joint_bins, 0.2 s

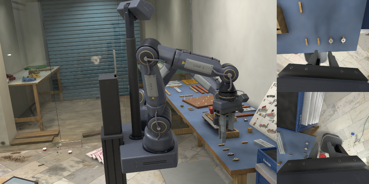R joints 13 -8 -9 108 -21 73 53, 299 -397 1087, 1 0 -100, -94 -34 -1, 30. L joints -53 59 -5 79 -10 58 48, 380 -178 938, 0 1 -100, -15 -99 -1, 34. Torso joints 533. Base. Camera -147 -1337 1499, 10 97 -24, 99 -12 -6

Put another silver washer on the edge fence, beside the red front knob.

128 128 128 128 128 128 128 70 127 148 124 100 133 137 143 80 128 128 128 128
